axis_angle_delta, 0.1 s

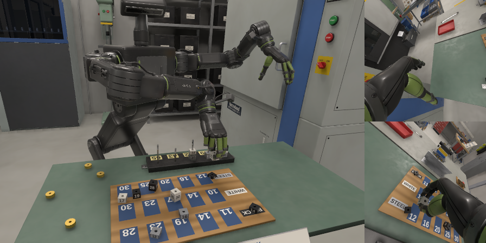R 494 -44 118, 1 0 -100, 88 -48 1, 19, tips 15 29 124, 24 63 125, 6 63 125, -10 42 56, -22 42 51. L 501 330 335, 0 0 -100, -100 0 0, 96, tips 15 12 123, 21 -106 124, 4 -106 125, -13 -107 122, -28 -104 102. Base. Camera 880 -625 480, -65 68 -34, 72 69 3

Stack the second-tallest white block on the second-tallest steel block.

right position: -3.5 3.5 1.1; rotation: 0.05 0.41 -0.91 0.8; gripper: 0.4; thumb: 0.2 1.7 -0.5; index: -0.1 -0.9 -0.2; middle: 0.0 -0.8 -0.4; ring: 0.0 0.2 -0.1; little: 0.1 0.0 0.0
left position: 0.0 0.0 0.1; rotation: -0.21 -0.96 -0.19 0.1
base: 0.0 0.0 0.0
